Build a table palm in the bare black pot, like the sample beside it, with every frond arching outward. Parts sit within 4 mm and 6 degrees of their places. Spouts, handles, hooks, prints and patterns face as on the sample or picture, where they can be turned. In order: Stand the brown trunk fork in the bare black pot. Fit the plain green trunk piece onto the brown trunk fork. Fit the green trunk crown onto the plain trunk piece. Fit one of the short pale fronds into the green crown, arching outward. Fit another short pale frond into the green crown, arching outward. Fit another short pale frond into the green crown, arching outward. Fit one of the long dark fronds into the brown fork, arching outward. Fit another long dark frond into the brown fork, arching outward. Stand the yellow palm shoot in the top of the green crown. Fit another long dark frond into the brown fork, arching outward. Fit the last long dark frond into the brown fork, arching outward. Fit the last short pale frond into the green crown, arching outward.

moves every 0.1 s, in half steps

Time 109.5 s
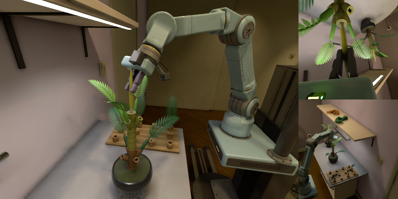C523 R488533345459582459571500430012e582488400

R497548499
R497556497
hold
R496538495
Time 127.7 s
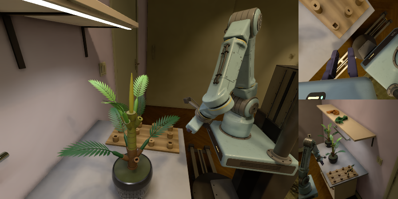C523 R551590392483587547569477568023e592482407

R505518606469550497500
R495520603469548497500
R486524600468546495500
R474528598466546496500
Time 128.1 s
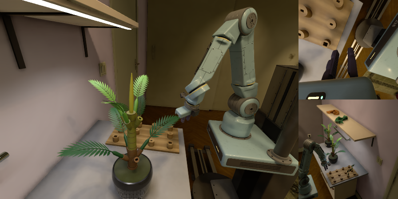C523 R551594414500596528589488543023e594479420

R466530595466546496500
R458532591466544496500
R450534586469542497500
R444534582469542497500
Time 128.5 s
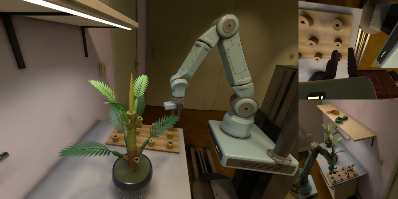C523 R542601433508600502599492513023e585484437

R441534579467540498500e456546612
R436536579465538499500e459556621
R432534574465534499500
R422528563460528501500
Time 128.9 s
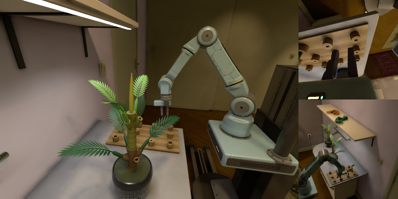C523 R528609450507597475599490487023e576496461

R411520552453518506500
R402512536447504508500
R394502516444492511500
R397494500446484515500
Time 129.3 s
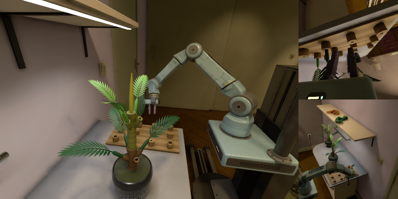C523 R508612458501580441598489487023e569518485

R406488492449480518500
R425488491459480516500
R445492491470484512500
R469496493481490507500
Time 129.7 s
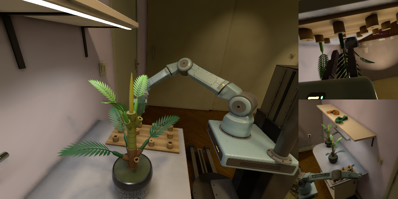C523 R491609457503558419600498502023e561540493

R488498496
hold
hold
hold
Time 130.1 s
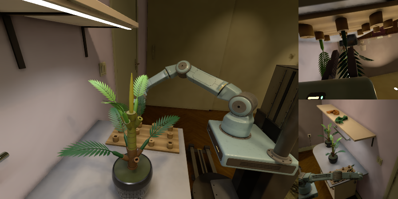C523 R489609456503556417600500504023e560543493

R501508487500498500500
R501516474
R500524466498496501500
R500524466
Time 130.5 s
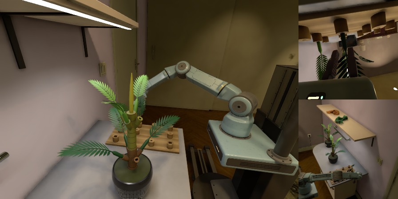C523 R489612452505555417600500506023e558544492

R499522470
R501516474
R499512481
R495508487
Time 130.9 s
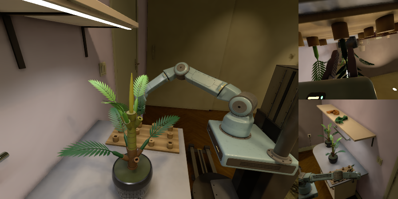C523 R489616446505555417600500506023e556546491

R497504493
R499502498
hold
hold
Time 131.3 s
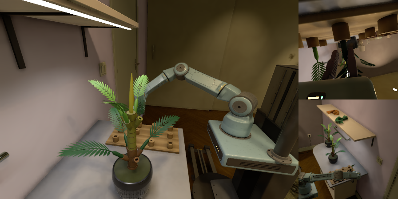C523 R489616445505555417600500506023e556546490

R500500500500500500477
hold
hold
hold
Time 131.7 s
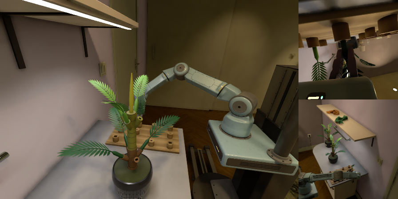C523 R489616445505555417600500506011e556546490

hold
hold
R501498502
R501486502
R501470502
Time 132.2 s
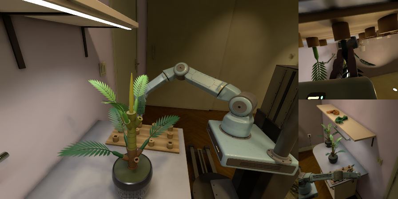C523 R489615445505555417600500506011e556545490

R501454502
R499448498503506501500e513450489
R494448485514522503500e522416474
R489454472524538508500e535392463
